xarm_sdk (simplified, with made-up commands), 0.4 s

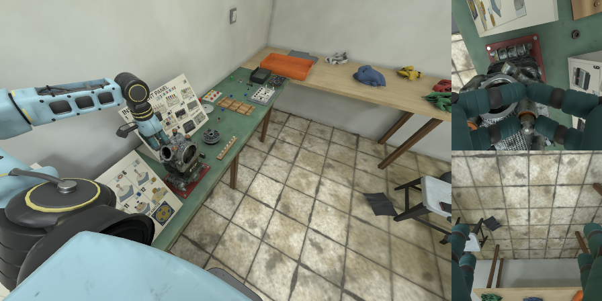R 419 -340 1137, 34 0 -94, 0 100 0, 112, tips 19 -66 131, 19 66 131, -19 66 131, -19 -66 131. L 342 467 1021, 0 0 -100, 21 98 0, 0, tips 19 7 109, 19 -8 109, -19 -13 109, -19 15 110. Base. Head 31 49. Camera 119 41 1465, 56 34 -75, 52 -85 0
right.set_servo_cartesian([418.9, -340.3, 1137.4, 179.8, 19.8, 179.9])
right.set_gripper_position(850)
right.move_thumb(18.6, -66.0, 131.1)
right.move_index(18.6, 66.0, 131.1)
right.move_middle(-18.6, 66.0, 131.1)
right.move_ring(-18.6, -66.0, 131.1)
left.set_servo_cartesian([341.8, 467.1, 1021.2, 179.9, 0.0, 168.0])
left.set_gripper_position(0)
left.move_thumb(18.5, 6.8, 109.0)
left.move_index(18.6, -8.1, 108.9)
left.move_middle(-18.6, -13.0, 109.5)
left.move_ring(-18.6, 14.9, 109.7)
base.move(0.0, 0.0, 0.0)
head.move(31.4, 48.7)

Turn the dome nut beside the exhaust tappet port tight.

right.set_servo_cartesian([419.1, -340.1, 1137.4, 179.8, 19.8, 179.9])
right.move_thumb(18.6, -65.8, 131.2)
right.move_index(18.6, 65.7, 131.2)
right.move_middle(-18.6, 65.7, 131.2)
right.move_ring(-18.6, -65.7, 131.2)
left.set_servo_cartesian([342.0, 469.4, 1021.3, 180.0, -0.1, 161.8])
left.move_thumb(18.5, 5.8, 108.4)
left.move_index(18.6, -6.1, 107.6)
left.move_middle(-18.6, -9.2, 107.8)
left.move_ring(-18.6, 11.6, 107.3)
